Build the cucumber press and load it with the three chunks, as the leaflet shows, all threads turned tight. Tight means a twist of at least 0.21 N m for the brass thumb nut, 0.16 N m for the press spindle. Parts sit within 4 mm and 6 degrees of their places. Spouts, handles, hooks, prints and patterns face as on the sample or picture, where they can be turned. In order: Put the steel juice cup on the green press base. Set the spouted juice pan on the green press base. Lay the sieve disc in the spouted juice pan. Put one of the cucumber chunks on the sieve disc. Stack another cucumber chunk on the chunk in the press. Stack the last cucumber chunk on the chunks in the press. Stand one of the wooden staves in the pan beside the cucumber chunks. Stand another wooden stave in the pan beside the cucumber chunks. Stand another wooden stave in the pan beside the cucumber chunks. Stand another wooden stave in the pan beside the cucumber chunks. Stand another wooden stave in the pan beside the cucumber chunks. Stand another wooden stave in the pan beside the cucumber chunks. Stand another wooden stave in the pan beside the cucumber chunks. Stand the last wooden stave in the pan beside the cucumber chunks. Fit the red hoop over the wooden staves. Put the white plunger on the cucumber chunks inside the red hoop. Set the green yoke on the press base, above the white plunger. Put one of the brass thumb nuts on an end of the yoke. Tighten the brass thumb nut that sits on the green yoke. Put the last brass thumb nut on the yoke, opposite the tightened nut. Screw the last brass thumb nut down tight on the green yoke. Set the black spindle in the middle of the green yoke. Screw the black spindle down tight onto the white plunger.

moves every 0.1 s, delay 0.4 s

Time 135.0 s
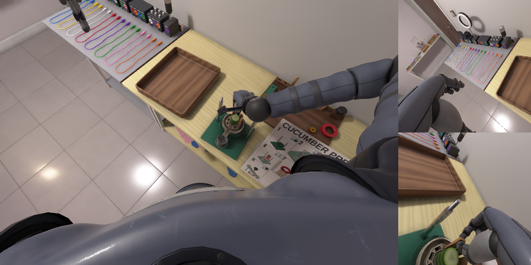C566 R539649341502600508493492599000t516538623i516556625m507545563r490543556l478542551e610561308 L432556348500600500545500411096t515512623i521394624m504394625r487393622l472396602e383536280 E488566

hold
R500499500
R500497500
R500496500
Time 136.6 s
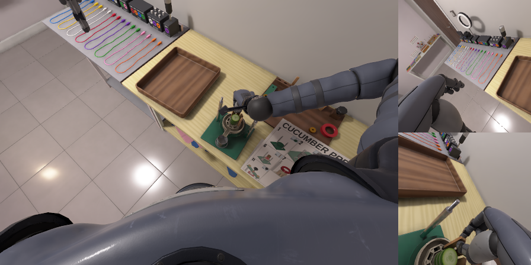C566 R540648341502600508489492599000t516538623i516555625m507545563r490543556l478542551e611560307 L432556348500600500545500411096t515512623i521394624m504394625r487393622l472396602e383536280 E488566

R500504500
Rt500509498
hold
hold
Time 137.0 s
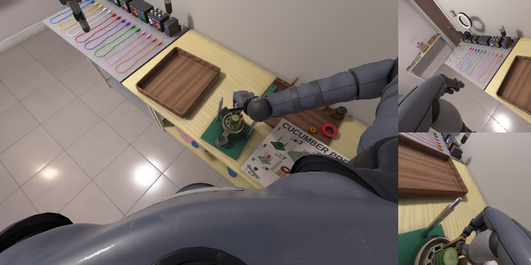C566 R540650341502600508488492599000t516538623i516555625m507545563r490543556l478542551e610561308 L432556348500600500545500411096t515512623i521394624m504394625r487393622l472396602e383536280 E488566

R500501500t500507498i501493498
R500502500t500502499i500497499
Rt500499500i500501500
Rt500497500i500502500
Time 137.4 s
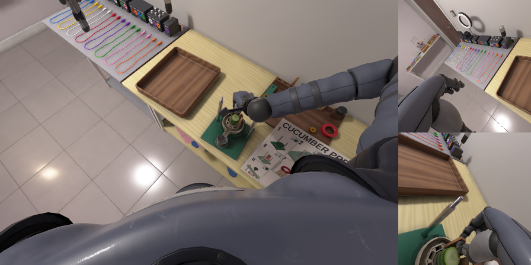C566 R540651341502600508488492599000t515538624i516555625m507545563r490543556l478542551e610561308 L432556348500600500545500411096t515512623i521394624m504394625r487393622l472396602e383536280 E488566

Rt501497500i500503500
hold
Rt500498500m500500502r500499502l500499501
Ri499502500m500497504r500500504l501498505
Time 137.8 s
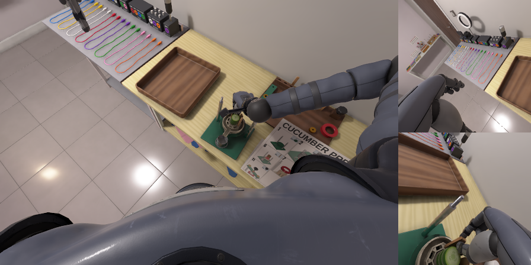C566 R540651341502600508488492599000t515537624i516557625m507545563r490543556l478542551e610561308 L432556348500600500545500411096t515512623i521394624m504394625r487393622l472396602e383536280 E488566

Rt499498500m500499507r500499504l500499503
Rm500500504r500497504l501498505
Rm500500503r500497504l500499504
R500494500m500500502r500499505l501499504
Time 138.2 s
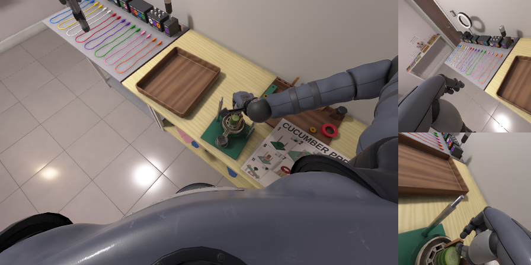C566 R540651341502600508488492599003t515534624i516560625m507544565r490543558l478541553e610561308 L432556348500600500545500411096t515512623i521394624m504394625r487393622l472396602e383536280 E488566

R500488500t500498500i500502500
R501484500m500500502r500500502
R503485500i500501500m500500502r500500501
R512489503500503499500m499500502
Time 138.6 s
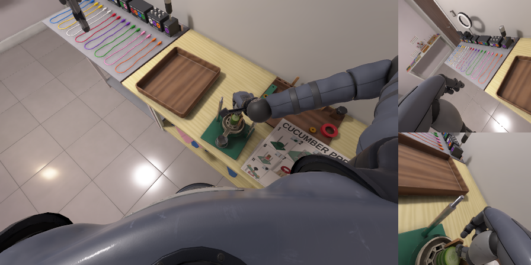C566 R540651341502600508488492599004t515533624i515561625m507543569r490540563l478539558e610561308 L432556348500600500545500411096t515512623i521394624m504394625r487393622l472396602e383536280 E488566

R524495506499505498500m499500502
R537501510499507497500m500500502e516489485
R547504513499509496500m500501502
R552506514499510495500
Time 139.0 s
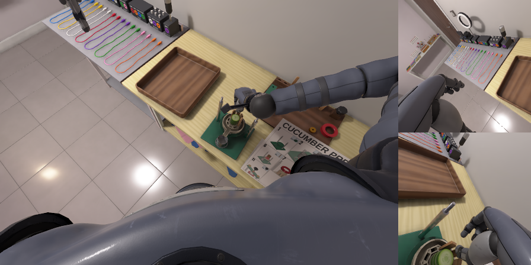C566 R542644342503600508490492599007t515531624i515563625m507543572r490540566l479539559e613558306 L432556348500600500545500411096t515512623i521394624m504394625r487393622l472396602e383536280 E488566

R553506514499510495500e518499476
R553506514499510495500
R554507514499511495500
R553507515498511496500
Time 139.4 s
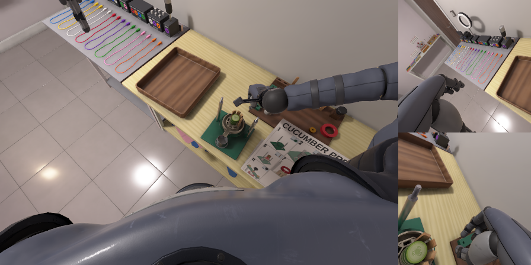C566 R558646346508599506500494600007t515531624i515563625m506543574r490540566l479539559e618555300 L432556348500600500545500411096t515512623i521394624m504394625r487393622l472396602e383536280 E488566

R553507515498510496500
R553506515498510495500
R554506515498510495500e502498497
R553506515498510496500e500496501
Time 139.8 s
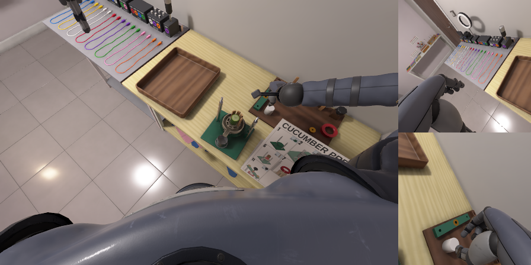C566 R584649353516599502517496598007t515531624i515563625m506544575r490540566l479539559e625554290 L432557348500600500545500411096t515512623i521394624m504394625r487393622l472396602e383536280 E488566

R553506515498510496500
R553506515498510496500
R553507515498511496500
R553507515497511496500
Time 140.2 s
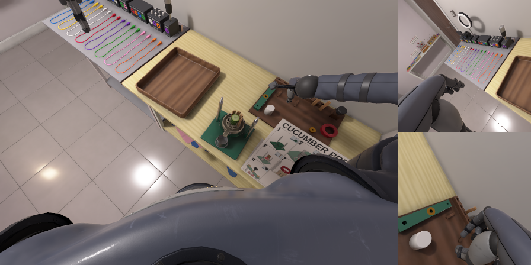C566 R607652359522598496531497595007t515531624i515563625m506544575r490540566l479539559e627553288 L432556348500600500545500411096t515512623i521394624m504394625r487393622l472396602e383536280 E488566

R553507515497510496500
R549508514497509496500e487507519
R544510513498508497500
R531510510499506498500
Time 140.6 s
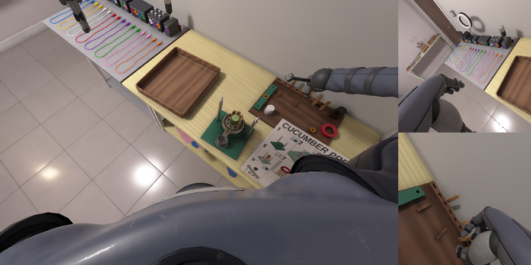C566 R627654364525596489544498590007t515531624i515563625m506544575r490540566l479539559e626554290 L432556348500600500545500411096t515512623i521394624m504394625r487393622l472396602e383536280 E488566

R517511505499504498500
R507508502
hold
hold
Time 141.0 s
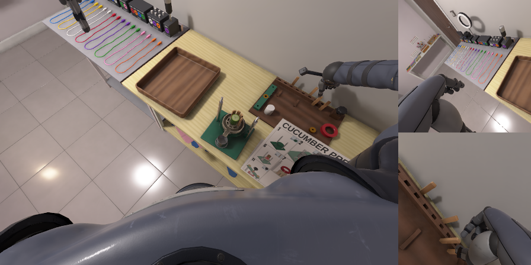C566 R648659370527594481555500583007t515531624i515563625m506544575r490540566l479539559e619558298 L432556348500600500545500411096t515512623i521394624m504394625r487393622l472396602e383536280 E488566

hold
hold
hold
R502502498
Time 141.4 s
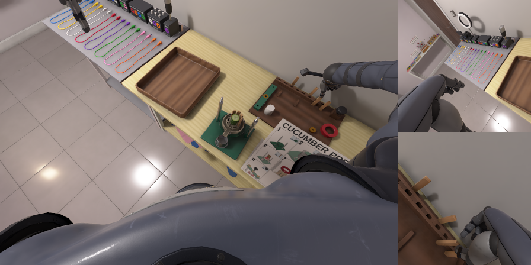C566 R650661371528594481557500582007t515531624i515563625m506544575r490540566l479539559e617560300 L432556348500600500545500411096t515512623i521394624m504394625r487393622l472396602e383536280 E488566

R504504497
R504508497
R502510498
R501510499
R500508500
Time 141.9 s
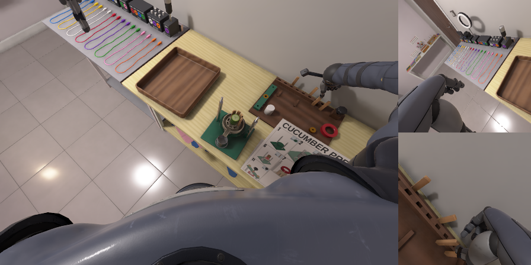C566 R651661370528594481557500582007t515531624i515563625m506544575r490540566l479539559e617561300 L432556348500600500545500411096t515512623i521394624m504394625r487393622l472396602e383536280 E488566

R499505500
hold
hold
Rt500503500i500496500
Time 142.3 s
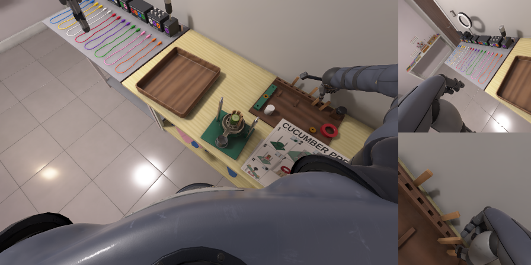C566 R651665369528594481557500582007t515531624i515563625m506544575r490540566l479539559e616564301 L432556348500600500545500411096t515512623i521394624m504394625r487393622l472396602e383536280 E488566

Ri500495500
Rt500503500i500495500
Rt500503500i500496500
Rt500503500i500497500
Rt500503501
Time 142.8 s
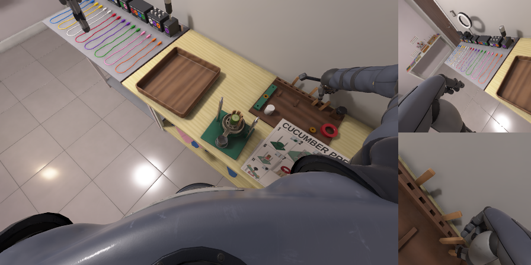C566 R651666369528594481557500582005t515532624i516561626m506544575r490540566l479539559e616564301 L432556348500600500545500411096t515512623i521394624m504394625r487393622l472396602e383536280 E488566

Rt500501500i500497499
Rt501505498i501492497m500500498r500500499l500500499
R500499500t501509496i502489496m500500497r500500497l500500497
R500496500t501510497m500500497l501500497
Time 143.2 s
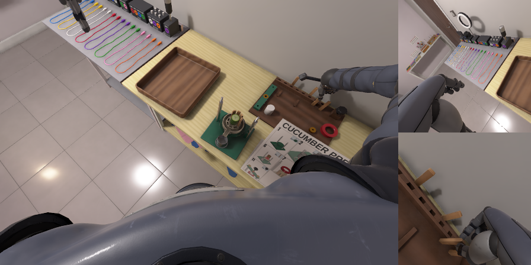C566 R651666369528594481557500582000t515535624i516557626m506544575r490540566l479539559e616564301 L432556348500600500545500411096t515512623i521394624m504394625r487393622l472396602e383536280 E488566

R500491500t501510497m500500497r500500497
R500487500m500500497r500500497l501501498
R500485500m500500497l500500498
R500487499m500500497r500500497l500500498
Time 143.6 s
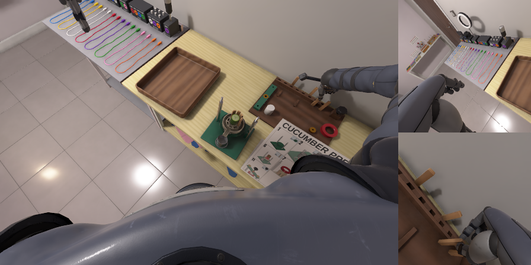C566 R651666369528594481557500582000t515536624i516554625m506544573r490540564l479539558e616564301 L432556348500600500545500411096t515512623i521394624m504394625r487393622l472396602e383536280 E488566

R500490500m500500497l500500498
R499494500m500500497r500501497l500501498
hold
R500500500m500500497l500501498
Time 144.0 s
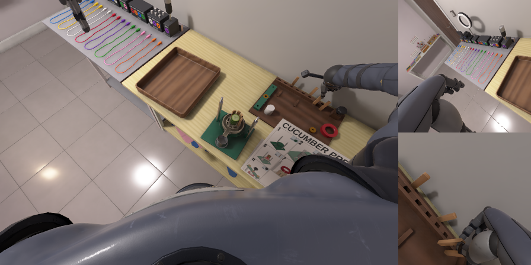C566 R651661369528594481557500582000t515537624i517554625m506544569r490540561l479540555e618561299 L432556348500600500545500411096t515512623i521394624m504394625r487393622l472396602e383536280 E488566

Rr499501499
R500499500
R500493500
R500484500m500501499r500501499l500501500
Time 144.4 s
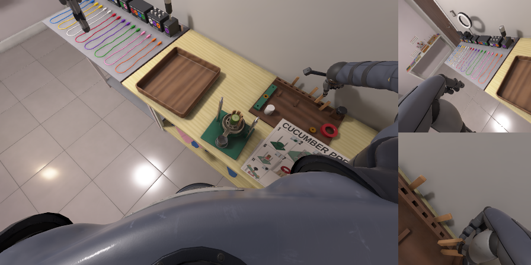C566 R651658369528594481557500582000t515537624i517554625m506544565r491541557l479541552e619559298 L432556348500600500545500411096t515512623i521394624m504394625r487393622l472396602e383536280 E488566

R500471500
R499459499
R495451498
R488448496
R475456492
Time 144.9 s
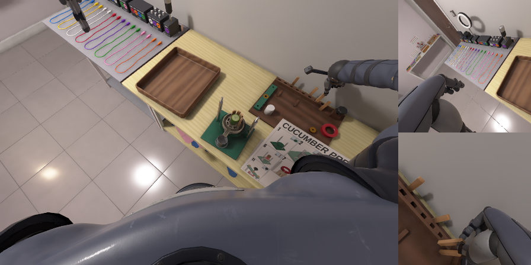C566 R651654369528594481557500582000t515537624i517554625m506545563r490542556l478541551e622556295 L432556348500600500545500411096t515512623i521394624m504394625r487393622l472396602e383536280 E488566

R462468489500499500500
R452483486
R447494485499499500500
R445500485499498500500e498498506
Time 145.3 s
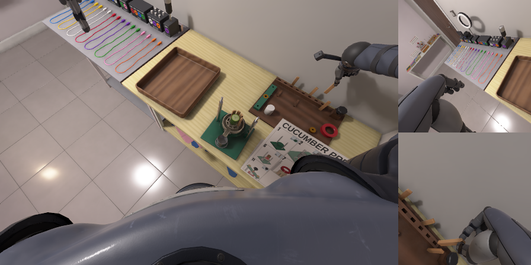C566 R649636369528594481557500582000t515537624i517554625m506545563r490542556l478542551e627550287 L432556348500600500545500411096t515512623i521394624m504394625r487393622l472396602e383536280 E488566

R444501485e495497512
R445501484e493499514
R445501483499499500500e492501516
R445500484500496500500e491499518
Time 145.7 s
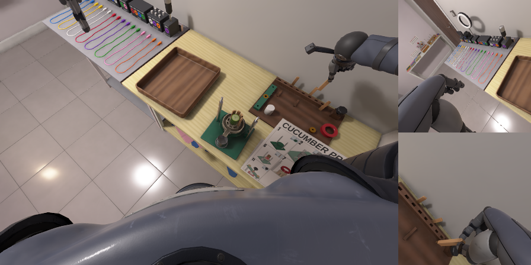C566 R627627363529594482555499583000t515537624i517554625m506545563r490542556l478542551e629548283 L432556348500600500545500411096t515512623i521394624m504394625r487393622l472396602e383536280 E488566

R445500484500493500500
R449500485500488500500
R454501486499484500500
R462501488500482500500
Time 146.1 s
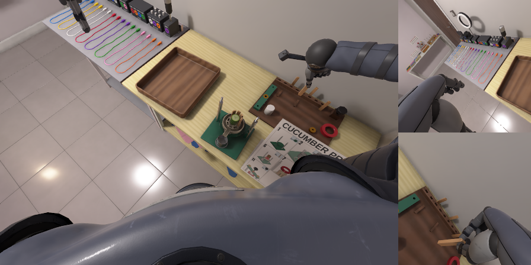C566 R607627357529594482554499584000t515537624i517554625m506545563r490542556l478542551e627548288 L432556348500600500545500411096t515512623i521394624m504394625r487393622l472396602e383536280 E488566

R469500490500482500500
R472500490500481500500
R473500491500481500500e499497503
R473500491501481500500t502510497r500501499
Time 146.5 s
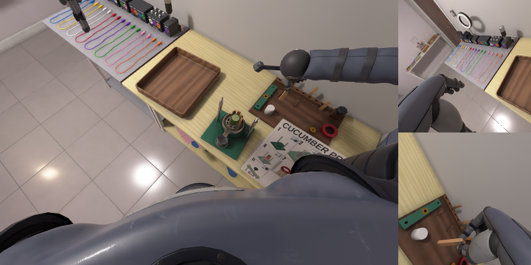C566 R583627350533594489536499593000t515537624i517554625m506545563r490542556l478542551e623549295 L432556348500600500545500411096t515512623i521394624m504394625r487393622l472396602e383536280 E488566

R472500491501481500500
R472501491501481500500
R473500491501481500500
R474500491500481500500
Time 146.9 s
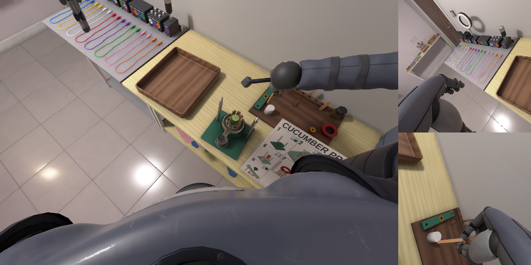C566 R573627347535594497513498599000t515537624i517554625m506545563r490542556l478542551e622549296 L432556348500600500545500411096t515512623i521394624m504394625r487393622l472396602e383536280 E488566

R474500490500482501500
R473500491501482501500e496498506
R473500491501481500500
R473499492501481500500
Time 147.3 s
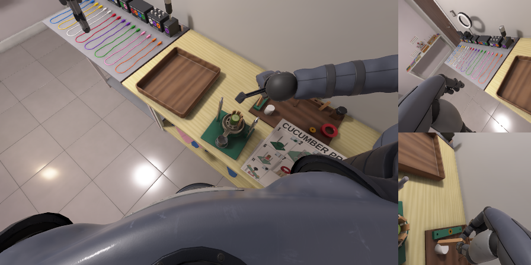C566 R559627343535593510481497598000t515537624i517554625m506545563r490543556l478542551e620550299 L432556348500600500545500411096t515512623i521394624m504394625r487393622l472396602e383536280 E488566

R474500491501481500500
R474500491501481501500
R474502491500481501500
R475506491500482501500
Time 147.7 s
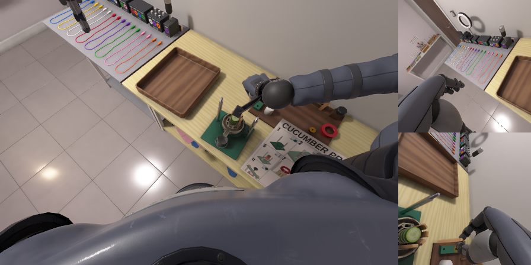C566 R548627340530593520455496589000t515537624i517554625m506545563r490543556l478542551e618550301 L432557348500600500545500411096t515512623i521394624m504394625r487393622l472396602e383536280 E488566

R478512493500484500500e493511506
R483524495501489500500e492518507
R490535497501493501500e490521507
R496538499500496501500
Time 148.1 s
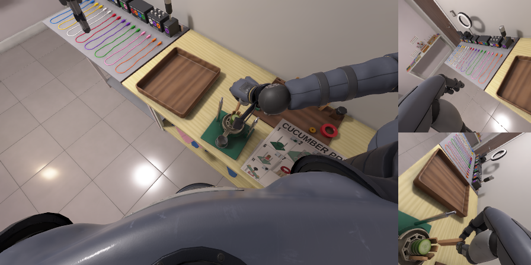C566 R538628337524593527435495576000t515537624i517554625m506545563r490543556l478542551e616550303 L432557348500600500545500411096t515512623i521394624m504394625r487393622l472396602e383536280 E488566

R502533501
R506522504
R508512506
R509504508
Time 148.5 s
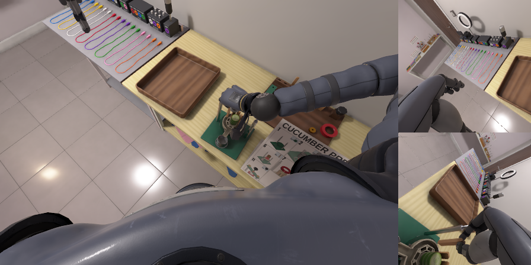C566 R530639335519593532422494562000t515537624i517554625m506545563r490543556l478542551e612558307 L432556348500600500545500411096t515512623i521394624m504394625r487393622l472396602e383536280 E488566

R509501507
hold
R502500501
hold
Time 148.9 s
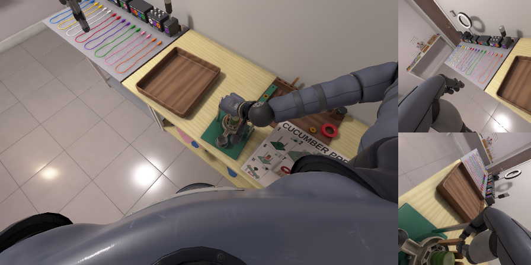C566 R532647336518593532422494562000t515537624i517554625m506545563r490543556l478542551e612561306 L432556348500600500545500411096t515512623i521394624m504394625r487393622l472396602e383536280 E488566

hold
R500500500500501500500
hold
R500502500
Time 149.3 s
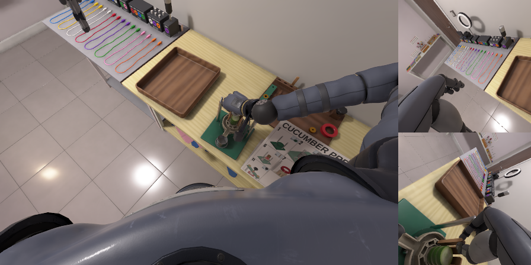C566 R534648338518593532422494562000t515537624i517554625m506545563r490543556l478542551e613560305 L432556348500600500545500411096t515512623i521394624m504394625r487393622l472396602e383536280 E488566

R500504500
R500504500
R500504500
hold
hold
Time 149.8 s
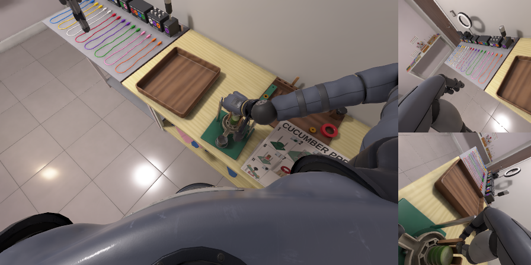C566 R534648338518593532422494563000t515537624i517554625m506545563r490543556l478542551e613561305 L432556348500600500545500411096t515512623i521394624m504394625r487393622l472396602e383536280 E488566

hold
R500502500
R500504500
R500504500
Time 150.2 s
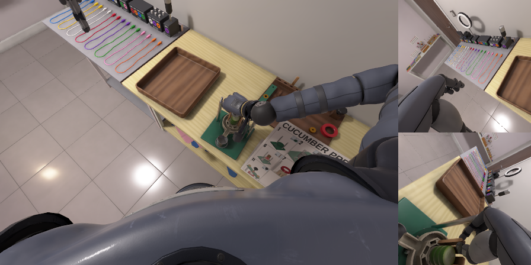C566 R534650338518593532422494562000t515537624i517554625m506545563r490543556l478542551e613561305 L432556348500600500545500411096t515512623i521394624m504394625r487393622l472396602e383536280 E488566

R500504500t502508497i501494498
Rt500503499i500498499e497499503
Rt500499500i500501500
Rt500498500i500502500
Rt500496500i500503500
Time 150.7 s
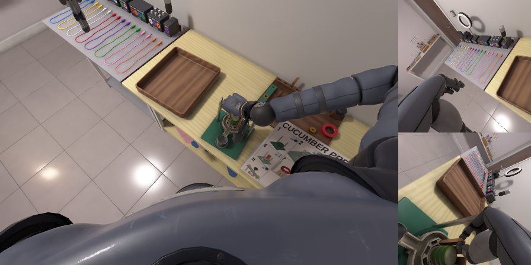C566 R534651338518593532422494562000t515537624i517554625m506545563r490543556l478542551e612562305 L432556348500600500545500411096t515512623i521394624m504394625r487393622l472396602e383536280 E488566

hold
Rt500498500i499503500m500500502r500499501l500499501
Ri499503500m500501504r500499502l500500503
Rm500499505r500498506l500499504
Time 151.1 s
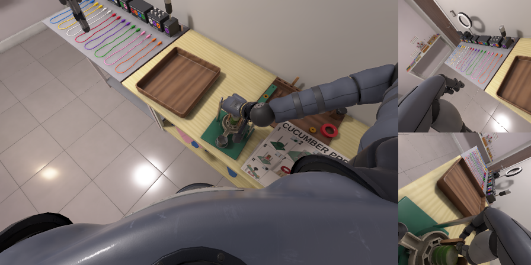C566 R534652338518593532422494562001t515535624i516556625m506545563r490543556l478542551e612562306 L432556348500600500545500411096t515512623i521394624m504394625r487393622l472396602e383536280 E488566

Rm500498508r500499504
Rr500497504l501498505
Rm500500505r500498503l501498503
Rr500499503l501499503
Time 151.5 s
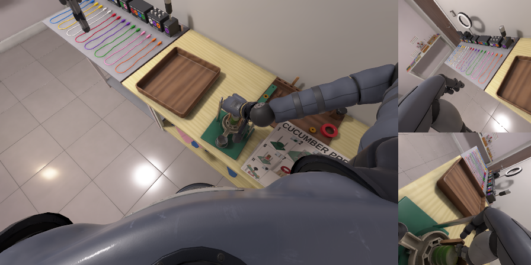C566 R534651338518593532422494562005t515533624i516560625m506545565r490542557l478541552e612562306 L432556348500600500545500411096t515512623i521394624m504394625r487393622l472396602e383536280 E488566

hold
Rr500501502
Rl500500501
hold
